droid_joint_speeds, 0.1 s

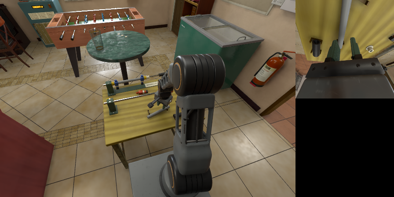R joints 10 23 120 -2 31 47, 461 -71 72, 11 -3 -99, 81 58 7, 31. Torso joints 407. Camera 15 146 692, 63 -17 -75, -26 -97 0

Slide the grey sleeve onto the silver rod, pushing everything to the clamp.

[-0.03, 0.13, -0.11, 0.80, 0.52, 0.19, 0.67, 0.000]
